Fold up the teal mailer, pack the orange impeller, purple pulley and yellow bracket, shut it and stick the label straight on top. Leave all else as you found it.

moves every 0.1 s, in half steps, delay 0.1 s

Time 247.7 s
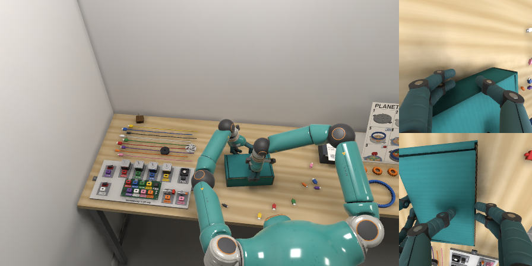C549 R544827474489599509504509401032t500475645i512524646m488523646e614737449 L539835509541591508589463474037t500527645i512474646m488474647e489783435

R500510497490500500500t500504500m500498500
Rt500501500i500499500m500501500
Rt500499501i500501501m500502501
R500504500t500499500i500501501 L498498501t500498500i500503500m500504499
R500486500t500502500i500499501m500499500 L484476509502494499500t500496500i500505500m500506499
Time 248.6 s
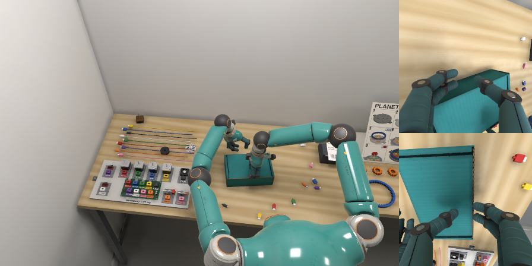C549 R544819474489599505504505400024t500479644i512521646m488520646e617734447 L531823512540591514591463479027t500523645i512479646m488480646e479777433

R499450498t500503500i500498500m500498500 L449438489504496499500t500495499i500504499m500504499
R498470501t500499501i500500501m500500501 L471464495t500499500i500501500m500501500
Rt500502500i500498500m500498500e495488494 L492488499502500499500t500495499i500504499m500504499
Rt500499501i500500501m500500501 L500500500t500500501i500499501m500499501
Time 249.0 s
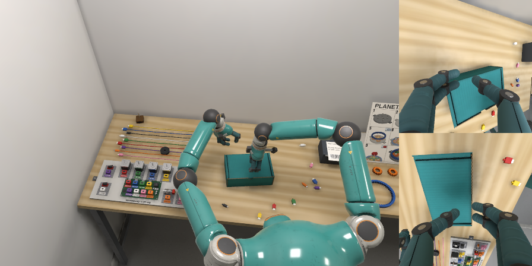C549 R544810474489599504504505400021t500481645i512519646m488519646e617730446 L522812509540590517591463480021t500520645i512482646m488482646e472774431

R500500500t500503500i500498500m500498500
Rt500499501i500500501m500500501 Lt500502501
hold
Ri500501500m500501500
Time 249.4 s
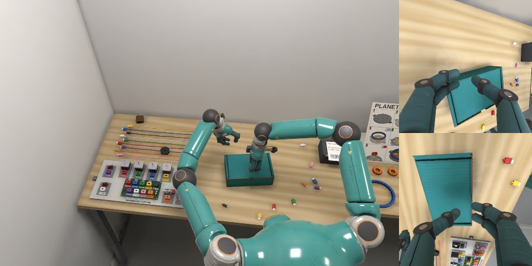C549 R544810474489599505504505400021t500481645i512519647m488519647e617730445 L522812509540590518591463480022t500520645i512481647m488482647e472774431

R500500500 L500500500 B500501498
B499506492
B498513483
B497520473
B496526465
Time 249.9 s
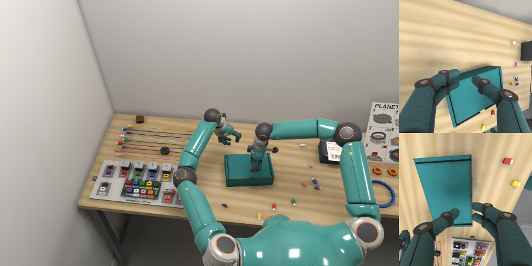C549 R545810473489599505500505400022t500480646i512519647m488519647e616730441 L525812510541590516590463476022t500520645i512481647m488481647e471774434

B496531460
B496533457
B496533456
B496532457
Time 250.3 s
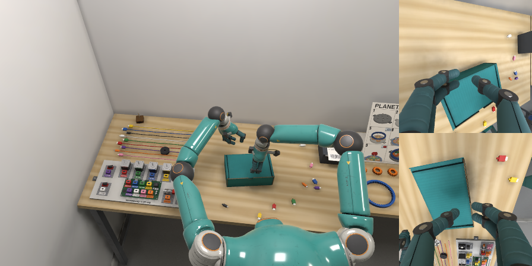C549 R546810471490599506488505401022t500480646i512519647m488519647e614730430 L531812510543590511586463465022t500520645i512481647m488481647e468774442

B496529461
B496524467
B497518475
B498511484
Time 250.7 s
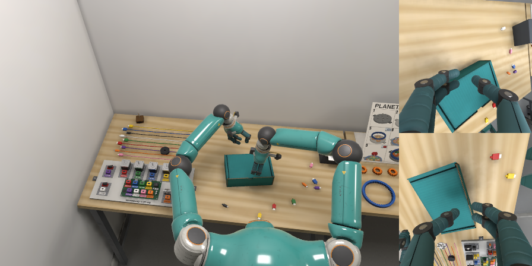C549 R548810469491599507477505403022t500480646i512519647m488519647e610730422 L537812509544590506582463456022t500520645i512481647m488481647e467774448

hold
hold
hold
hold
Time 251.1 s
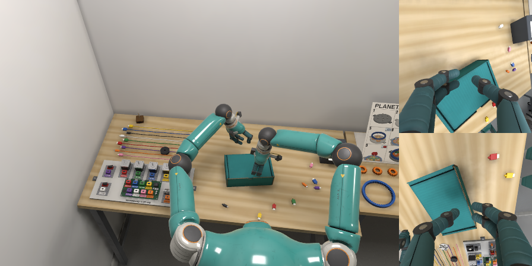C549 R549810469491599507475505403022t500480646i512519647m488519647e610730421 L538812509544590505581463454022t500520645i512481647m488481647e467774449

hold
hold
R499502498500500503500
R492504496497502510500
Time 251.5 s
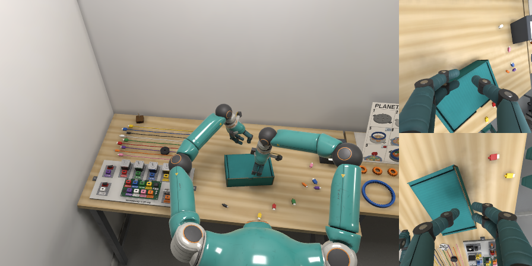C549 R549810469491599508475505403022t500480646i512519647m488519647e610730421 L538812509544590505581463454022t500520645i512481647m488481647e467774449

R483508490493506518500
R475510487491510527500
R469510486488514537500
R465504487484520545500
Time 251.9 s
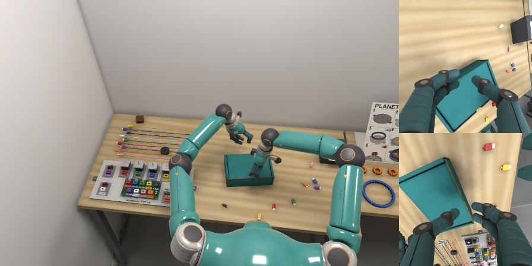C549 R545811467478598504471497404022t500480646i512519647m488519647e614733421 L538812509544590505581463454022t500520645i512481647m488481647e467774449

R463496488483524553500
R466486495482530559500
R476474505481538562500
R489464518478546564500
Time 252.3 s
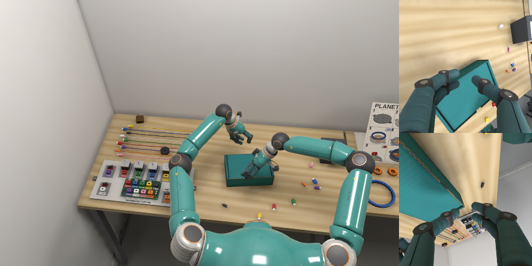C549 R536809465439579501458468415022t500480646i512519647m488519647e631747420 L538812509544590505581463455022t500520645i512481647m488481647e467774449

R510456533477552565500
R535452546477558565500
R563452557477564562500
R592460566476570558500
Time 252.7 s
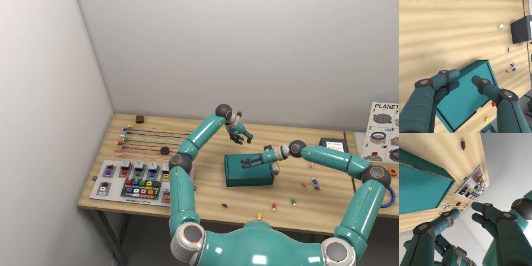C549 R540798474413543522452433443022t500480646i512519647m488519647e648761411 L538812509544590505581463454022t500520645i512481647m488481647e467774449

R619472565475572554500
R641488561476574548500
R659502551477576542500
R669514535475574537500
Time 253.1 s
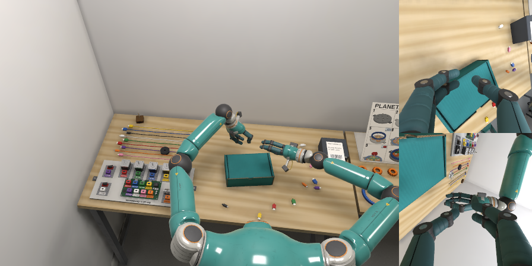C549 R564793487422520559460411477022t500480646i512519647m488519647e659768398 L538812509544590505581463454022t500520645i512481647m488481647e467774449

R672526518475572529500e544516416
R667534502475568524500
R658542483476564518500
R644540471478558514500e522492433
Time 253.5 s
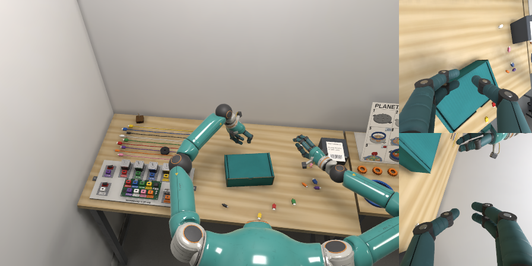C549 R607799491463521591482403516022t500480646i512519647m488519647e671771376 L538812509544590505581463454022t500520645i512481647m488481647e467774449

R628540463477552510500e519490438
R611536458479546506500e511486452
R593532457482540503500e509484458
R574524462487532502500e504484469
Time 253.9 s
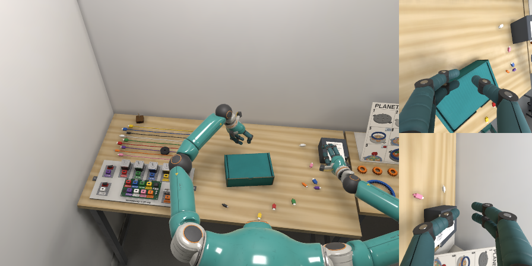C549 R635808482497535594498406535022t500480646i512519647m488519647e674768365 L538812509544590505581463454022t500520645i512481647m488481647e467774449

R555520466488524501500e502486479
R538512477490518500500e502490483
R520508487494510499500
R508502494
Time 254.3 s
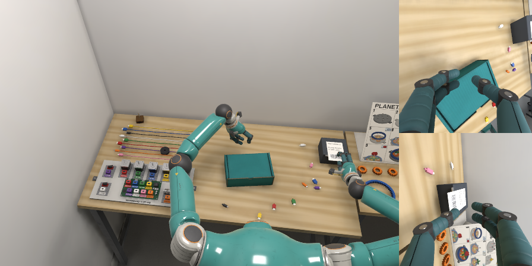C549 R646812476512542590506409542022t500480646i512519647m488519647e674766361 L538812509544590506581463454022t500520645i512481647m488481647e467773448

hold
hold
hold
hold
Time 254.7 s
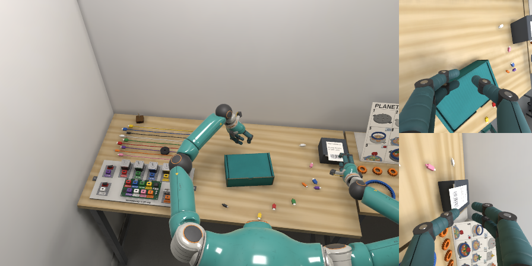C549 R647812475513542590506409542022t500480646i512519647m488519647e674766360 L538812509544590505581463454022t500520645i512481647m488481647e467773448

hold
R501516504t500499500i500501500m500501500
R502534509
R504550512500502500500
R505554514
